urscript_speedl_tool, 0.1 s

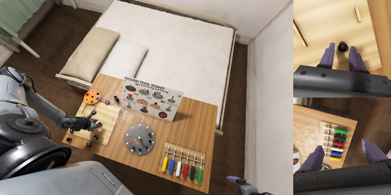R 401 693 -191, 0 100 0, 12 0 -99, 94. L -365 943 160, 19 97 17, 68 0 -74, 37. Base. Camera 1011, 0 93 36, 100 0 0

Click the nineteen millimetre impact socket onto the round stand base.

speedl(in_tool([0.000, 0.000, 0.000, 0.00, 0.00, 0.00]), a=5) # right
rq_move(0) # right
speedl(in_tool([-0.012, 0.011, 0.104, 0.00, 0.00, 0.00]), a=5) # left
rq_move(156) # left
set_base([0.000, 0.000, 0.00])
